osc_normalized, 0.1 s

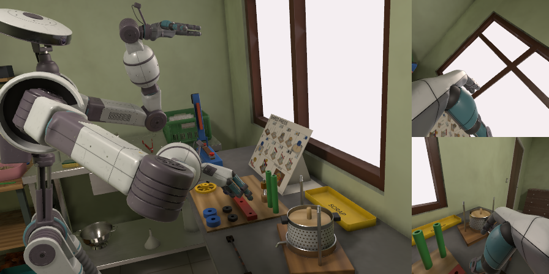R 566 -314 138, 57 -3 -82, 25 -95 20, 45, tips 22 13 153, 21 103 155, 8 54 93. L 610 95 720, 71 -68 -17, -69 -72 3, 119, tips 21 14 152, 30 -130 154, 6 -130 154. Base. Camera 109 -1245 631, 35 90 -26, 92 -38 -11

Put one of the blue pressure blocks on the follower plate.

[-0.061, 0.116, -0.034, 0.018, 0.070, 0.081, 0.25, 0.000, 0.000, 0.000, 0.000, 0.000, 0.000, 0.000, 0.000, 0.000, 0.000, 0.000, 0.000, 0.000, 0.000, 0.000, -1.00, 0.000, 0.000, 0.000, 0.000, 0.000, 0.000, 0.000, 0.000, 0.000, 0.000, 0.000, 0.000]
